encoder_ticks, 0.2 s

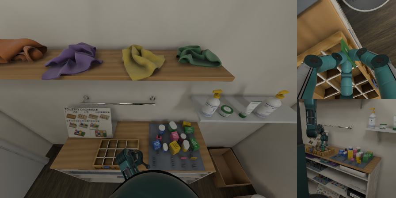R joints -42 -9 111 -34 -101 -92, 293 132 118, -5 11 -99, -61 78 12, 0, tips 0 -7 151, 10 6 153, -6 3 151. Torso joints 824. Base. Head 8 44. Camera 111 11 943, 71 10 -69, 14 -99 0
1573,1945,3311,1662,897,996,0,0,-7,151,10,6,153,-6,3,151,824,0,0,2048,2139,2548

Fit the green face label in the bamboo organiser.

1501,1980,3256,1678,883,1073,19,0,12,139,-18,-11,131,19,-11,132,823,0,0,2048,2139,2548
